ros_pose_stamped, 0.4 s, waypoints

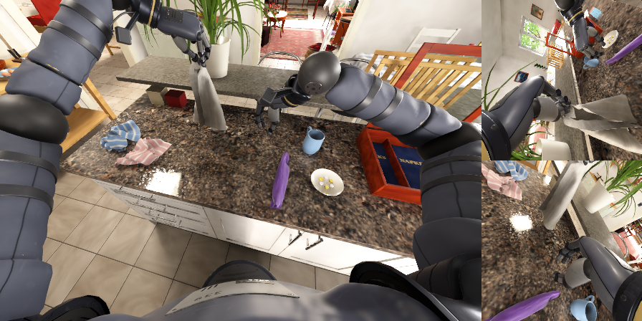R 510 -125 213, -1 0 -100, 90 44 -1, 24, tips 15 27 124, 23 67 125, 6 67 125, -10 40 66, -21 39 59. L 669 54 355, 40 -27 -88, 19 96 -20, 0, tips 17 -38 125, 27 -49 125, 7 -47 124, -10 -43 56, -22 -41 51. Base. Head -6 52. Camera 123 -7 545, 62 -6 -78, -10 -100 0
right_pose: {position: {x: 0.5101, y: -0.1245, z: 0.2133}, orientation: {x: -0.530, y: -0.848, z: 0.001, w: 0.003}}
right_gripper: {position: 0.0244}
right_thumb: {thumb_x: 0.0150, thumb_y: 0.0272, thumb_z: 0.1241}
right_index: {index_x: 0.0235, index_y: 0.0667, index_z: 0.1250}
right_middle: {middle_x: 0.0064, middle_y: 0.0666, middle_z: 0.1251}
right_ring: {ring_x: -0.0096, ring_y: 0.0403, ring_z: 0.0661}
right_little: {little_x: -0.0211, little_y: 0.0387, little_z: 0.0593}
left_pose: {position: {x: 0.6686, y: 0.0545, z: 0.3550}, orientation: {x: 0.070, y: 0.966, z: -0.122, w: 0.218}}
left_gripper: {position: 0.0000}
left_thumb: {thumb_x: 0.0172, thumb_y: -0.0379, thumb_z: 0.1251}
left_index: {index_x: 0.0266, index_y: -0.0486, index_z: 0.1252}
left_middle: {middle_x: 0.0067, middle_y: -0.0474, middle_z: 0.1245}
left_ring: {ring_x: -0.0098, ring_y: -0.0432, ring_z: 0.0560}
left_little: {little_x: -0.0215, little_y: -0.0415, little_z: 0.0507}
base: {forward: 0.0000, left: 0.0000, turn_left: 0.000}
head: {pan: -0.099, tilt: 0.902}

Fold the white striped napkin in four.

right_pose: {position: {x: 0.5116, y: -0.1249, z: 0.2119}, orientation: {x: -0.524, y: -0.852, z: 0.001, w: 0.004}}
right_gripper: {position: 0.0247}
right_thumb: {thumb_x: 0.0153, thumb_y: 0.0267, thumb_z: 0.1242}
right_index: {index_x: 0.0238, index_y: 0.0674, index_z: 0.1247}
right_middle: {middle_x: 0.0062, middle_y: 0.0674, middle_z: 0.1249}
right_ring: {ring_x: -0.0097, ring_y: 0.0404, ring_z: 0.0656}
right_little: {little_x: -0.0209, little_y: 0.0386, little_z: 0.0592}
left_pose: {position: {x: 0.6948, y: 0.0102, z: 0.3603}, orientation: {x: 0.028, y: 0.964, z: -0.141, w: 0.225}}
left_thumb: {thumb_x: 0.0189, thumb_y: -0.0685, thumb_z: 0.1107}
left_index: {index_x: 0.0196, index_y: -0.0357, index_z: 0.1195}
left_middle: {middle_x: 0.0044, middle_y: -0.0362, middle_z: 0.1178}
left_ring: {ring_x: -0.0099, ring_y: -0.0435, ring_z: 0.0559}
left_little: {little_x: -0.0211, little_y: -0.0415, little_z: 0.0506}
head: {pan: -0.093, tilt: 0.902}
